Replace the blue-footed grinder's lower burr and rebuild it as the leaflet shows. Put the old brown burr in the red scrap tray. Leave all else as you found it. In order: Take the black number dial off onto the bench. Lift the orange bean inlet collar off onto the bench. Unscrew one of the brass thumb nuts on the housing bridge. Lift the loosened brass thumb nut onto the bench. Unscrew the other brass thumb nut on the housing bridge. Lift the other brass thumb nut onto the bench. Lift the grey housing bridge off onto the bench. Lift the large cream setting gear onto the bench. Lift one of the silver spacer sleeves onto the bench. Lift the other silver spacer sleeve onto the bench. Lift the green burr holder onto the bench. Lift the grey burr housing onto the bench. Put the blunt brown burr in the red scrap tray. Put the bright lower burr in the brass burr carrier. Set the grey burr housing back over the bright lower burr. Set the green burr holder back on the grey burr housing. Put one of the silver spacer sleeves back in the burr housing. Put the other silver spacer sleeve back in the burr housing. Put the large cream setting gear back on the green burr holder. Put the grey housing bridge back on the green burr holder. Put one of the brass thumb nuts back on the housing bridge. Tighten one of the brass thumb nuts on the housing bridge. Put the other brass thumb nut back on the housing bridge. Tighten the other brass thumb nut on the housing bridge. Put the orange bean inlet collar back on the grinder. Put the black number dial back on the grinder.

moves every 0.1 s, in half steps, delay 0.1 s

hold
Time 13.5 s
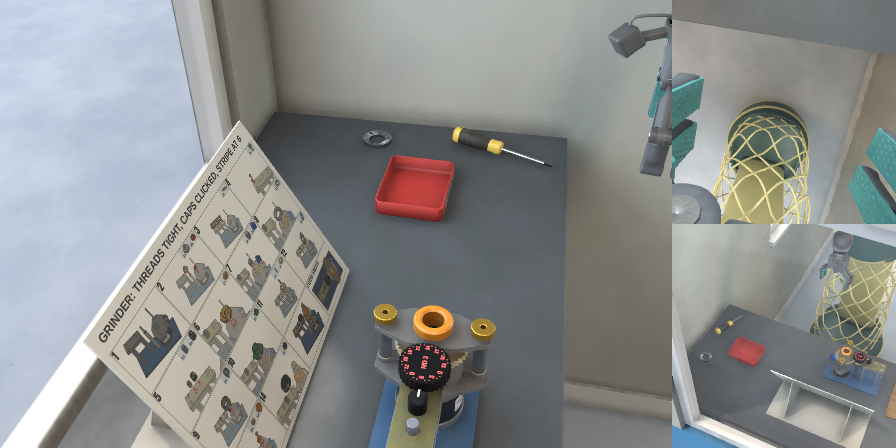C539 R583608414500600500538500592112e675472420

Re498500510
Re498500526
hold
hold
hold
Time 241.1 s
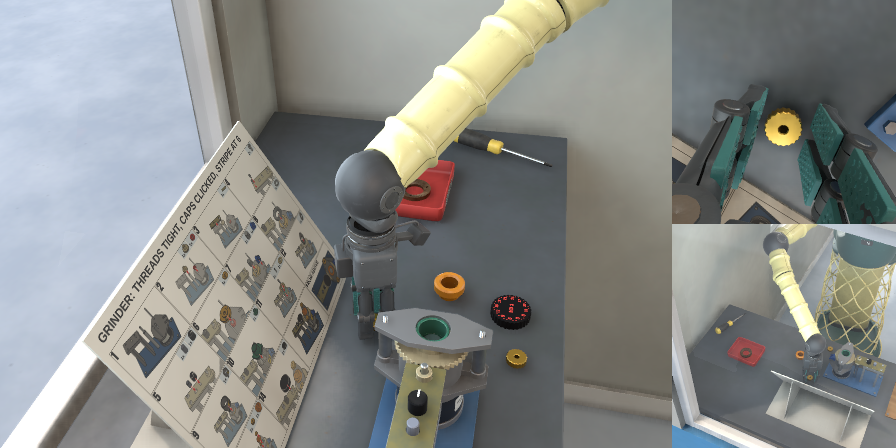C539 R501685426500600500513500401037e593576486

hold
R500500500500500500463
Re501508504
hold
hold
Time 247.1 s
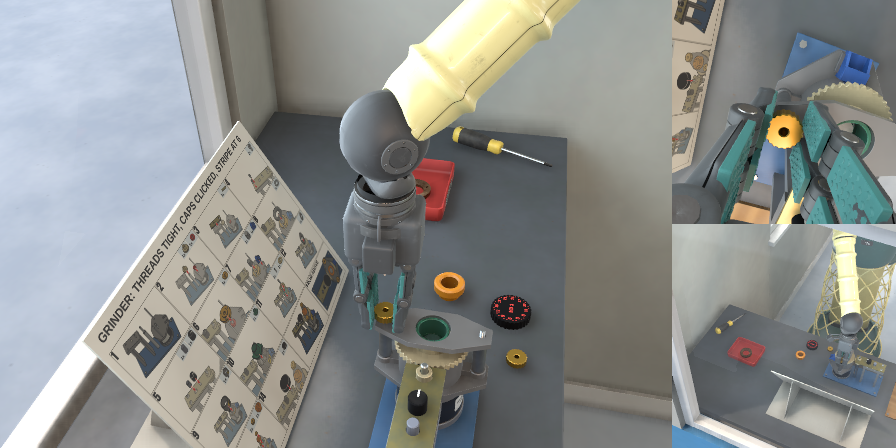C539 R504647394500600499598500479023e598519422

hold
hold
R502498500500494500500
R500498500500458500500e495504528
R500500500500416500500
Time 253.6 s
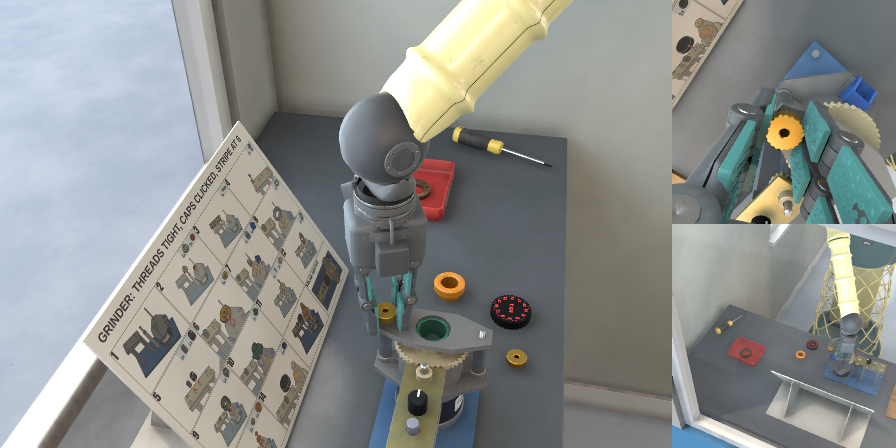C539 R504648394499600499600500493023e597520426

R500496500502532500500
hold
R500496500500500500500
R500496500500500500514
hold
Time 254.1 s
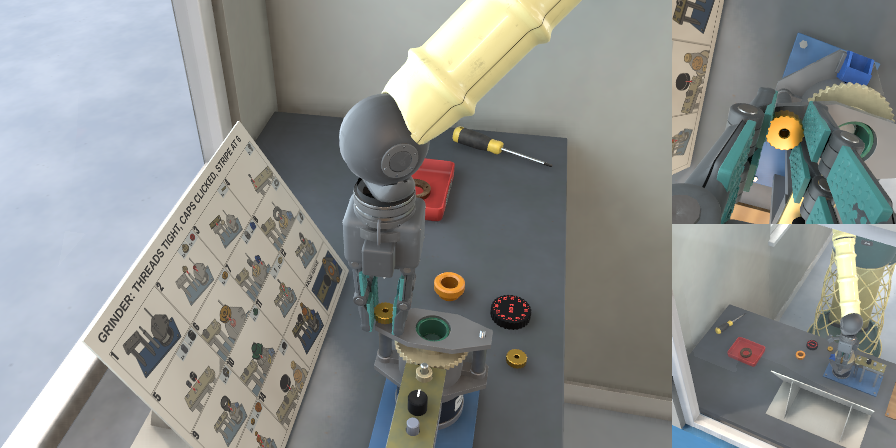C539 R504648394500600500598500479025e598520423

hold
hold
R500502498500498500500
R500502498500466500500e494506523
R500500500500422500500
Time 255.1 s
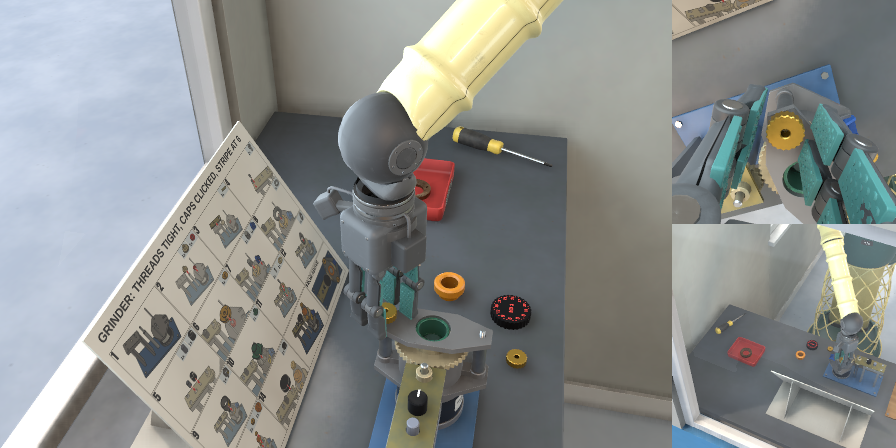C539 R504647394499600500562501578037e595525440

R502500500500390500500e490530551
R500500500500390500500
R500502500500390500500
R500500498500390500500e491534543
R500500498500388500500
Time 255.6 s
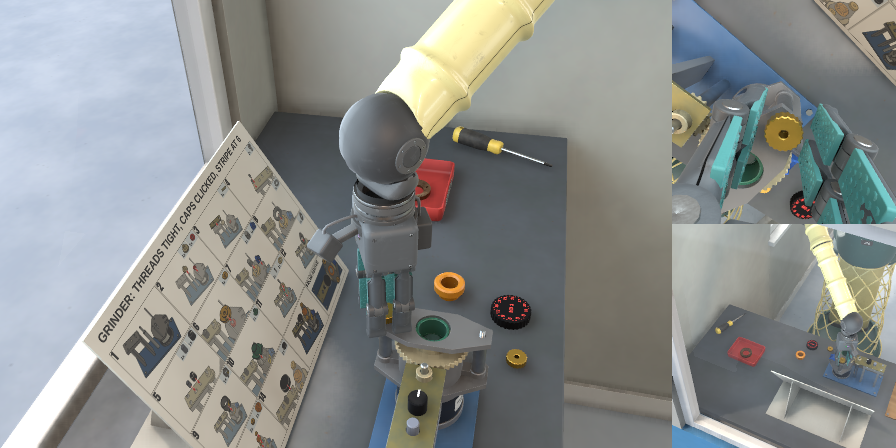C539 R504647394499600500463500593037e593533453

R500500502500390500500
R500500500500388500500e494534536
R500500498500390500500
R500500498500394500500
R500500500500394500500e495532528
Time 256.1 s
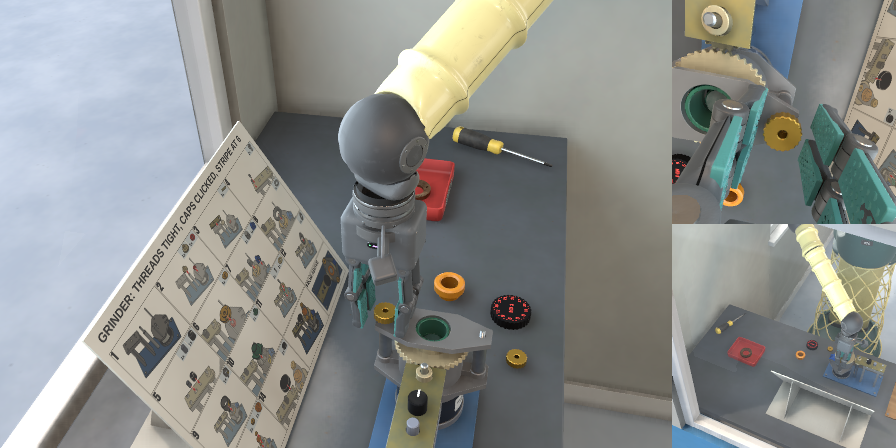C539 R503647394499600500401499516037e591541461

R502500498500394500500
R502502500500394500500
R500500500500394500500e496530522
R500500498500392500500
R500500500500394500500
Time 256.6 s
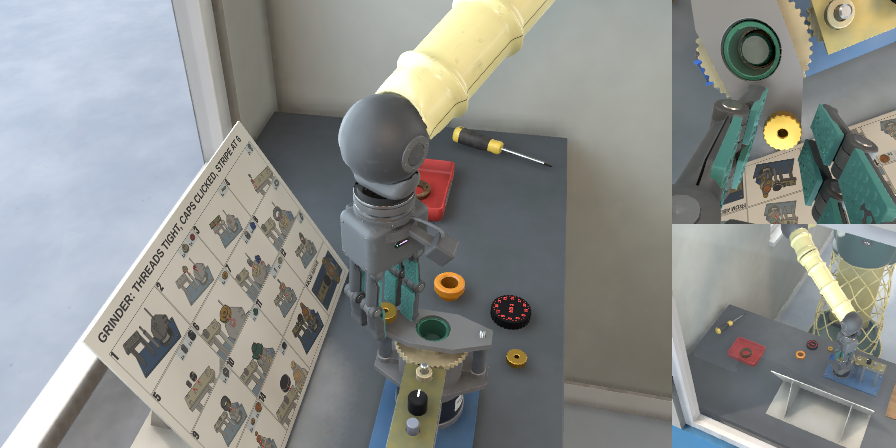C539 R504647394500600500426499433037e591548466

R500500500500396500500e497526516
R500500498500394500500
R500500498500394500500e497532516
R501500496500392500500e497562530
R500500500500404500500e496588538
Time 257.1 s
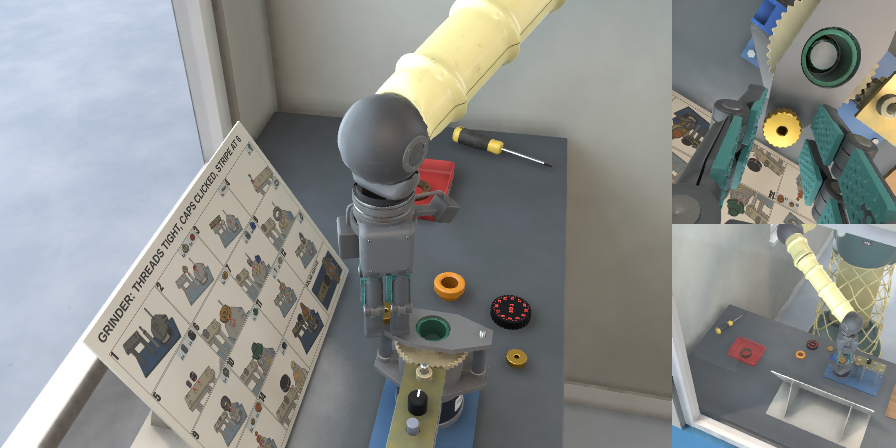C539 R504647394500600500526500404037e590559473

R500502502500444500500e498562524
hold
R503498496500498500500
R503498496500500500463
hold
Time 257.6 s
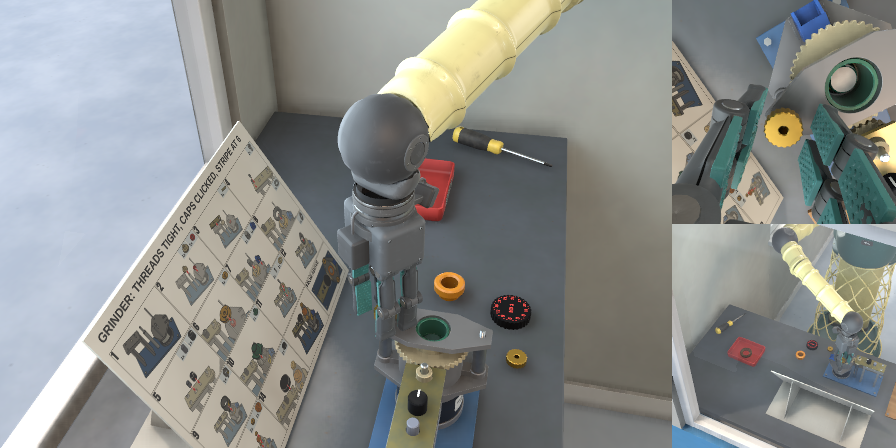C539 R504647394500600500550500413031e589567476

hold
hold
R500500498500510500500
R501502496500548500500e502444478
R500502498500588500500e504410462
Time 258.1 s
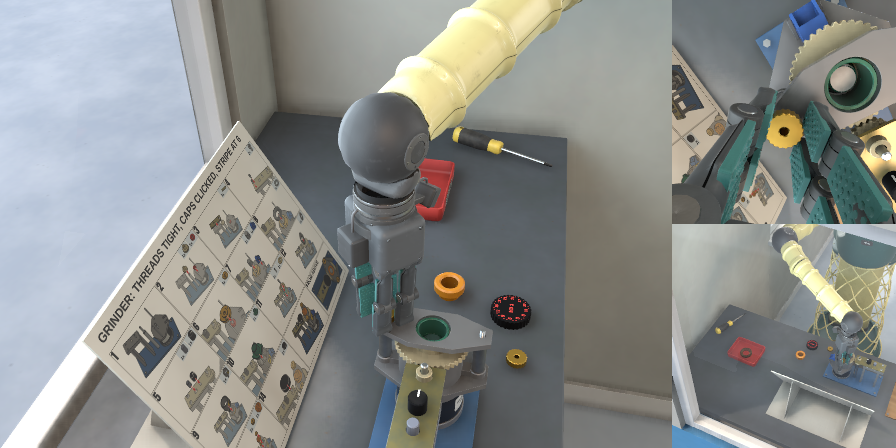C539 R504647395500600499536499407023e590562474

R500502498500604500500
R500500498502606500500
R500500498502606500500e501474482
R500500498500606500500
R500500498500606500500
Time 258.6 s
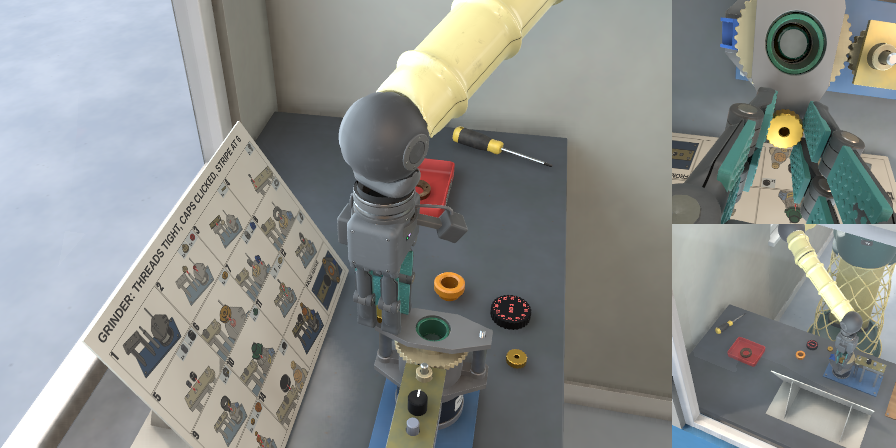C539 R504647395499600499442499419023e591550468

R501500496500606500500e501476482
R499500496500606498500
R499500496500606498500
R499500496500606500500e502474476
R499500496502606500500
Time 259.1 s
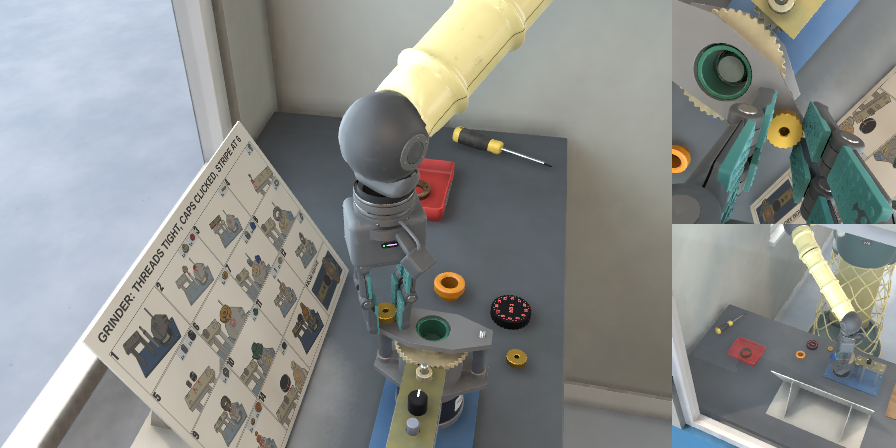C539 R504647395500600499400500505023e591543463

R499500496500608500500e503472470
R499500496500610500500
R499500496500612500500e503472468
R499500496500612500500
R496500497500610500500
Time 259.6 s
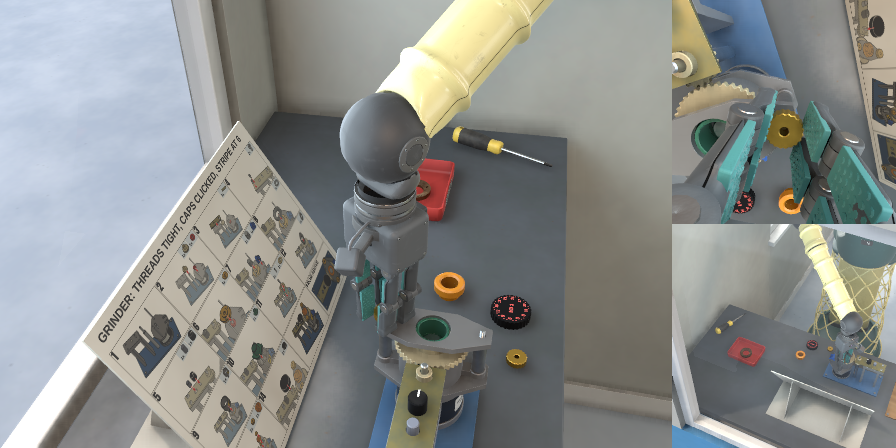C539 R504647394500600500453500588023e592534454

R496500497500610500500e505472458
R496500497500612500500
R496500497500612500500e508472453
R496500497500612500500
R496500497502612500500e508474449
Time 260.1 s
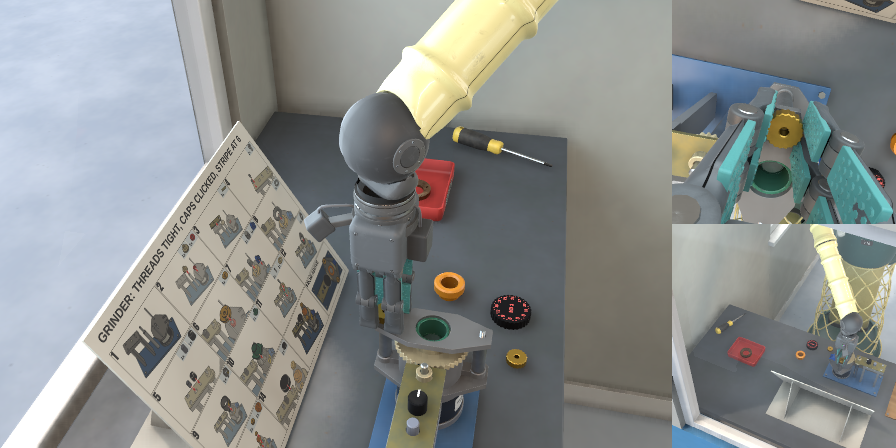C539 R504647394500600499552501585023e594527442

R498498498502612500500
R498498498502612500500
R498498500502612500500e512480439
R498498500502612500500
R498498500502586500500
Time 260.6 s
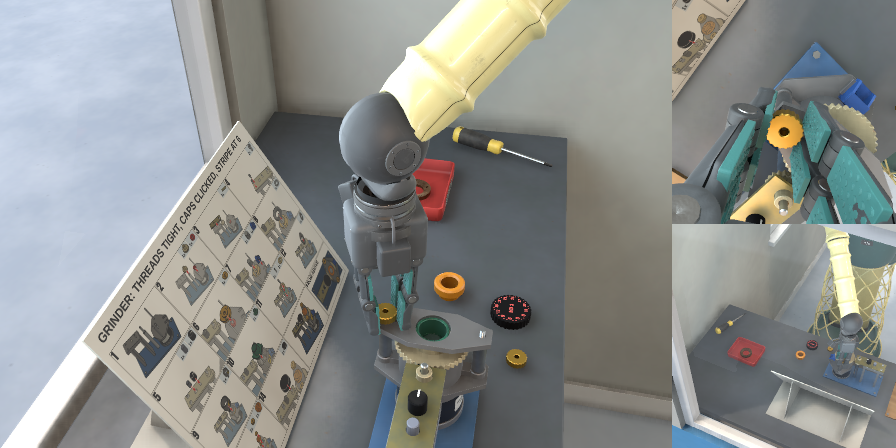C539 R504647394500600499600500497023e597521428

R498498500502542500500
hold
hold
R498498500500500500513
hold
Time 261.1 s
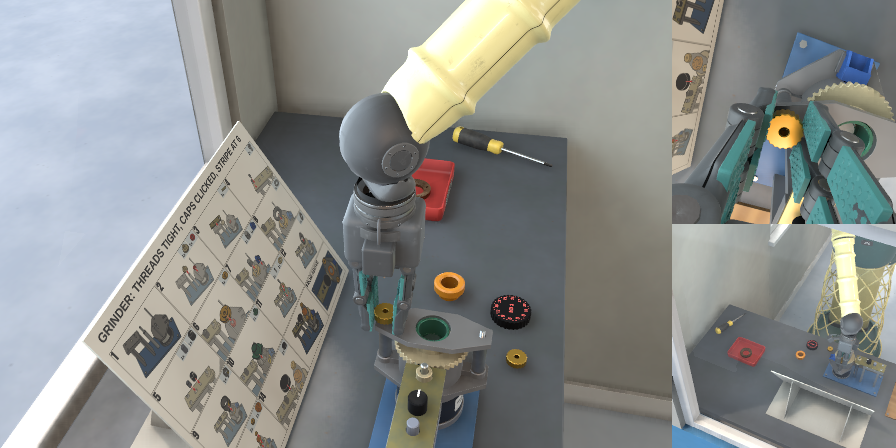C539 R504647394500600499598500478027e598520424

hold
hold
R502500498500490500500
R502500498500452500500e495506530
R500500500500412500500
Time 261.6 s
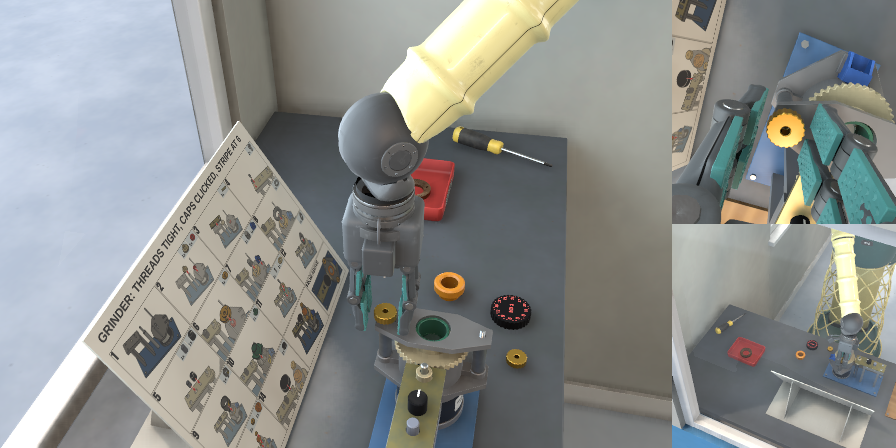C539 R504647393500600500600500493037e597520426

R500500502500392500500e488518559
R500500500500388500500
R500500500500390500500e488524559
R500500498500390500500
R500500500500390500500
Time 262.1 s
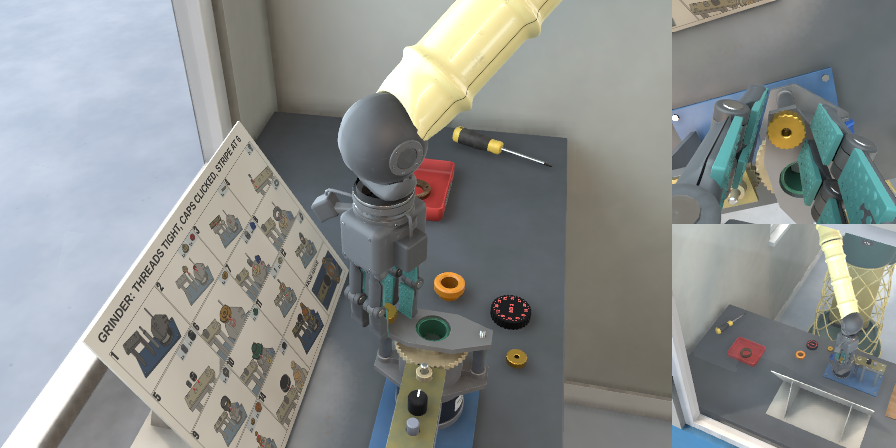C539 R504647394500600500557500582037e594526441

R500500500500388500500e492530551
R502500500500388500500
R500500500500388500500
R500500500500388500500e493534543
R500500498500390500500
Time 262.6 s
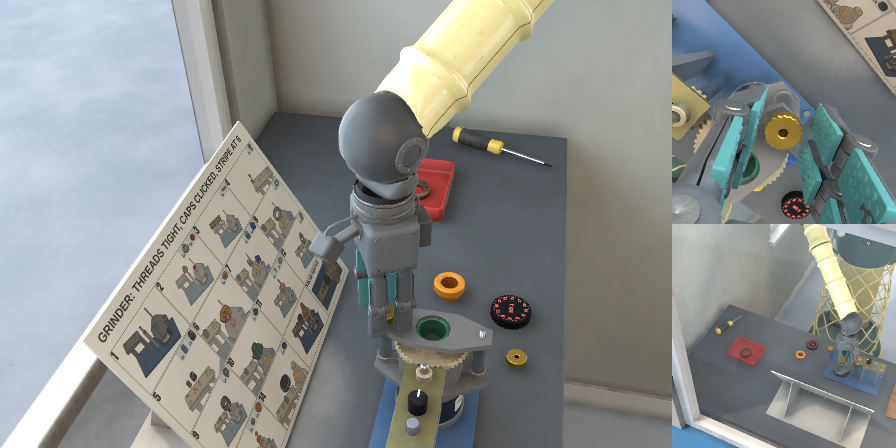C539 R504647394499600500458500591037e592534454

R500500500500388500500
R500500500500390500500e495534534
R500500498500390500500
R500502498500392500500e495534530
R500500500500394500500
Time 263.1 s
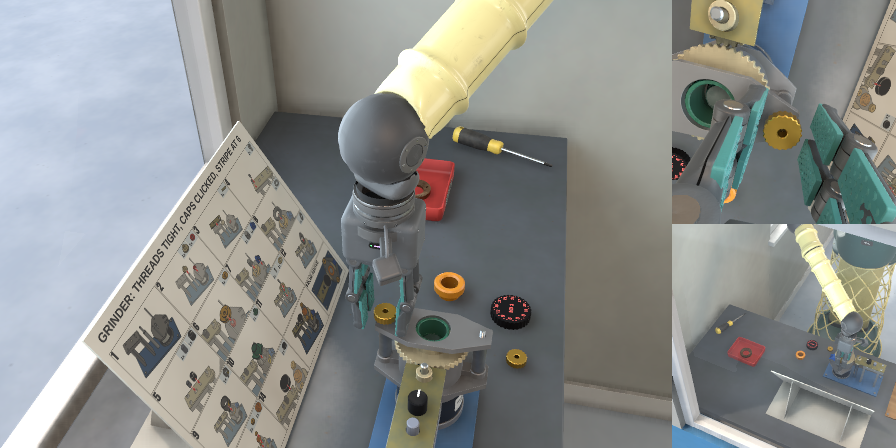C539 R503647394499600500401499510037e591543462

R502502500500394500500
R500498498500394500500e496530522
R500500498500394500500
R500500500500394500500
R502500500500392500500e497526518
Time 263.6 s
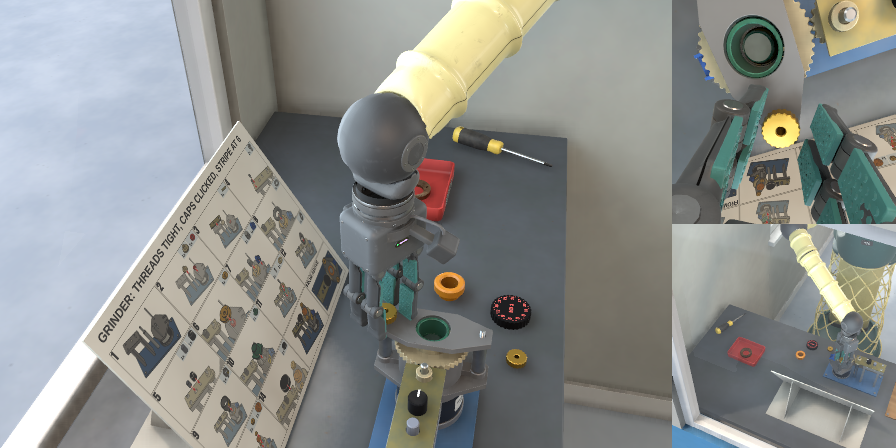C539 R503647394500600500437500422037e590550468

R500500498500394500500
R500500500500394500500e498526514
R500502498500394500500e497538518
R500500498500394500500e495574532
R500500500500414500500e496584534
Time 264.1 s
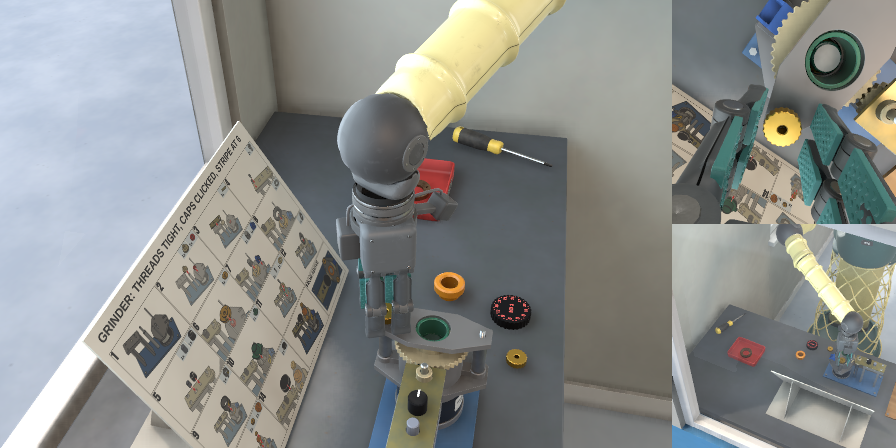C539 R504647394500600500532500405037e590561473

R500502502500456500500
hold
hold
R503498496500500500463
R500500500
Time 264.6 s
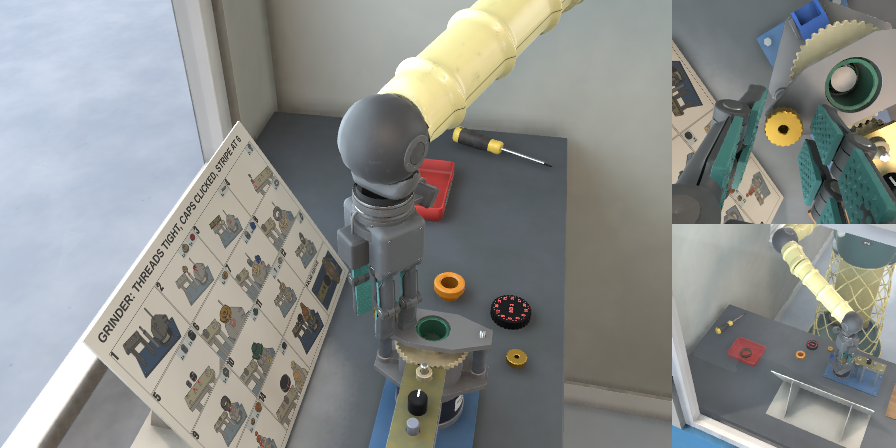C539 R504647394500600500550500413032e589567475

hold
hold
R499502496500520500500e501482494
R501502496500562500500e502434474
R500502498500596500500e504422466
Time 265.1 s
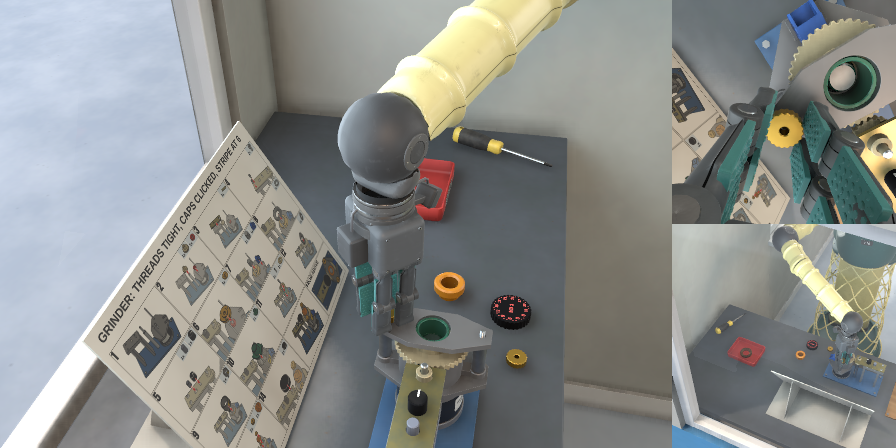C539 R504647395500600500531500405024e590561473

R500502498500606500500
R498500498502608500500
R498500498502608500500e501472480
R498500498500606500500
R499500496500606500500e503476484
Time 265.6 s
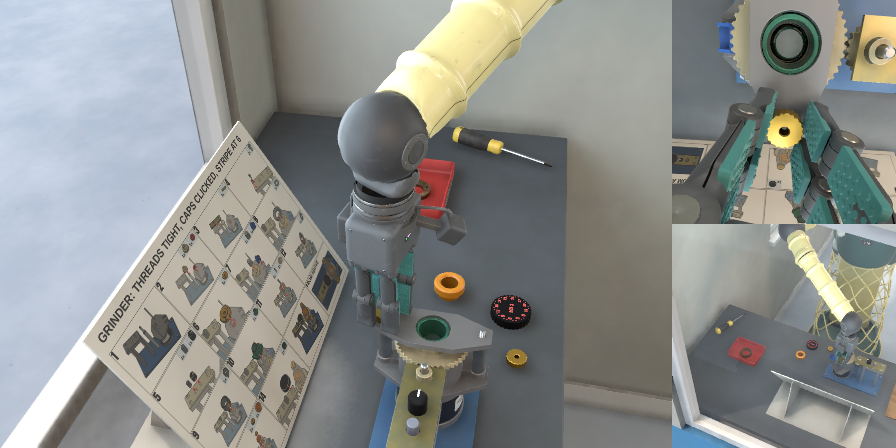C539 R504647395500600499437499422023e590550468

R499500496502606500500
R499500496500606500500e502474478
R499500496500608500500
R499500496500608500500e502472476
R499500496500608500500
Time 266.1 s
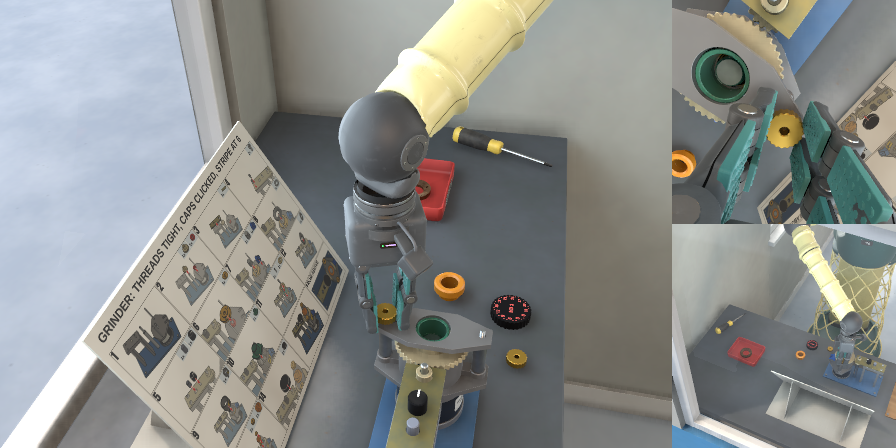C539 R504647394500600499400500500023e591544464

R499500496500610500500e503472472
R497500495500612500500
R496500497500612500500e504472466
R496500497500612500500
R496500497502612500500e506470461
